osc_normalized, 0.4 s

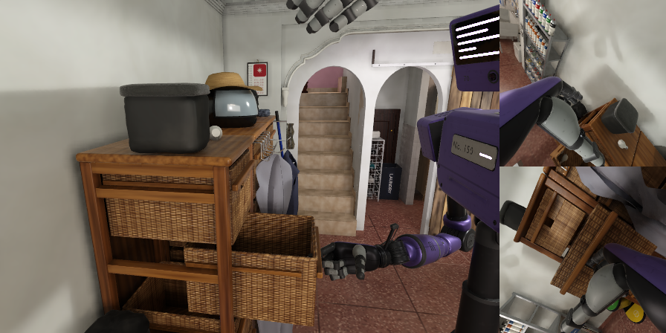R 559 76 172, 46 89 7, 89 -45 -9, 120, tips 26 -19 216, 26 180 218, 11 76 130, -18 70 115, -37 69 104. L 639 369 994, 59 -65 -48, -52 -76 39, 168, tips 26 19 216, 37 -182 218, 7 -183 219, -22 -184 213, -49 -181 180. Camera 678 1065 802, 17 -95 -25, -98 -18 -1

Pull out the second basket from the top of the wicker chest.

[-0.240, -0.027, 0.001, 0.000, 0.000, 0.000, -0.36, 0.000, 0.000, 0.000, 0.010, -0.043, 0.011, 0.000, 0.000, 0.000, 0.000, 0.000, 0.000, 0.000, 0.000, 0.000, 0.000, 0.000, 0.000, 0.000, 0.000, 0.000, -1.00, 0.000, 0.000, 0.000, 0.000, 0.000, 0.000, 0.000, 0.000, 0.000, 0.000, 0.000, 0.000, 0.000, 0.000, 0.000]
